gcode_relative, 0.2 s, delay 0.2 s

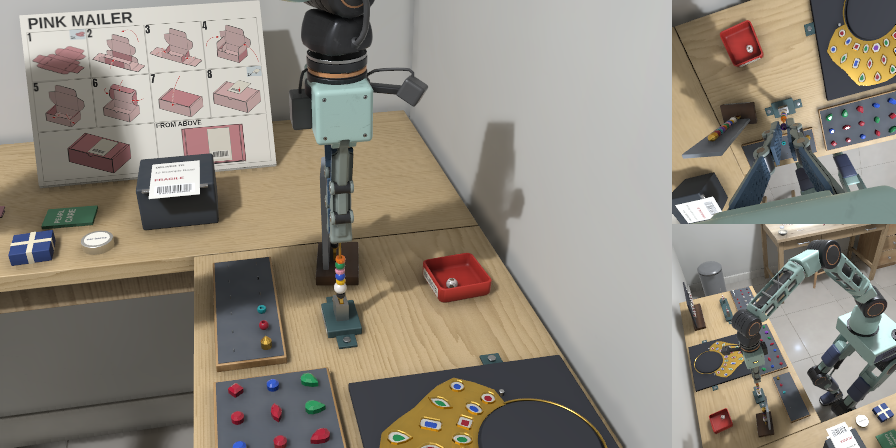R 596 58 153, -1 0 -100, -11 -99 1, 11. Base. Camera 404 -637 594, 22 82 -52, 96 -27 -2

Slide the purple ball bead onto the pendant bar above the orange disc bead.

G91 G1 X-0.1 Y0.0 Z-12.6 A0.0 B0.0 C0.0 S6.2
